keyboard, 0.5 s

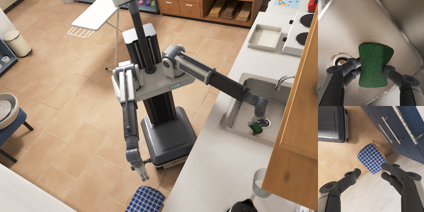R -336 1381 582, 0 100 0, 41 0 -91, 43, tips 0 -31 146, 12 30 147, -12 30 147. L 401 1517 918, 0 100 0, -97 0 -25, 31, tips 0 26 146, 12 -21 147, -12 -22 147. Camera 2336, -14 78 61, 98 17 0

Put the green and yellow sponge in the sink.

R> a2 f12 s8 e6 L> d1 f49 x16 thumb 0 1 0 middle 0 -1 0
